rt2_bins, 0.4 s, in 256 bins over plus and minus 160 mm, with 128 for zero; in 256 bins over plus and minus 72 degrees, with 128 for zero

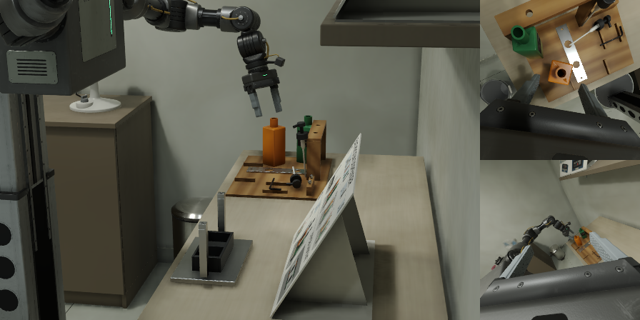R 330 25 661, 23 93 -29, 90 -32 -31, 110. L 439 567 175, 29 -20 -94, -57 -82 0, 76. Camera 848 -1758 733, -20 94 -29, 98 21 -1

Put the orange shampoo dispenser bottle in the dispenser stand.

0 128 128 128 128 128 128 0 137 122 98 128 129 127 79
